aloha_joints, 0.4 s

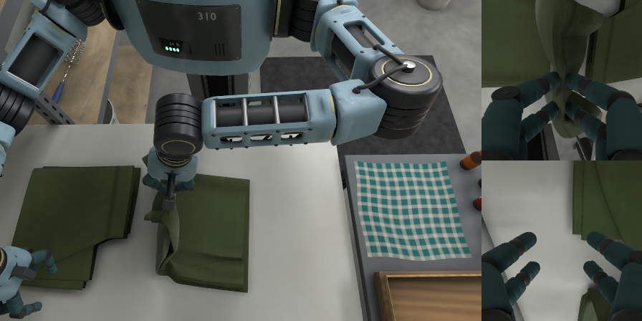R joints 66 31 -47 71 -125 100 24, 618 -253 151, 18 1 -98, -98 -2 -19, 50, tips 18 -33 131, 19 33 131, -19 33 131, -19 -33 131. L joints 107 28 -95 110 -75 72 -4, 398 -18 212, 3 -26 -96, 8 -96 27, 0, tips 18 10 129, 19 -7 130, -19 -9 130, -19 9 130. Torso joints 671. Base. Camera 598 148 790, -41 -5 -91, -10 99 0
[1.860, 0.481, -1.654, 1.919, -1.302, 1.263, -0.067, 0.00, 0.018, 0.010, 0.129, 0.019, -0.007, 0.130, -0.019, -0.009, 0.130, -0.019, 0.009, 0.130, 1.160, 0.545, -0.812, 1.234, -2.187, 1.746, 0.420, 0.45, 0.018, -0.033, 0.131, 0.019, 0.033, 0.131, -0.019, 0.033, 0.131, -0.019, -0.033, 0.131, 0.671, 0.000, 0.000, 0.000]

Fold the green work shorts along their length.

[1.751, 0.742, -1.673, 2.096, -1.379, 1.094, -0.158, 0.00, 0.018, -0.014, 0.115, 0.019, 0.030, 0.101, -0.019, 0.028, 0.101, -0.019, -0.029, 0.100, 1.160, 0.545, -0.813, 1.235, -2.188, 1.746, 0.421, 0.45, 0.018, -0.033, 0.131, 0.019, 0.032, 0.130, -0.019, 0.033, 0.131, -0.019, -0.034, 0.131, 0.671, 0.000, 0.000, 0.000]
